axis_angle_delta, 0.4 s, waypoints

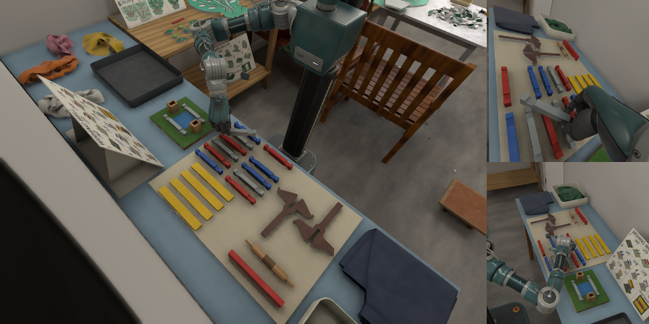R 503 -20 113, -14 16 -98, 74 68 0, 5, tips 15 32 124, 16 60 126, 6 44 72, -10 41 64, -21 39 58. Base. Camera 958 439 835, -44 -36 -82, -70 72 6

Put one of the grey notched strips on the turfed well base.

position: 4.5 -10.7 0.7; rotation: 0.00 0.00 1.00 26.1; gripper: 0.2; thumb: 0.0 0.3 0.0; index: 0.0 -0.2 -0.1; middle: 0.0 0.0 0.0; ring: 0.0 0.0 0.0; little: 0.0 0.0 0.0
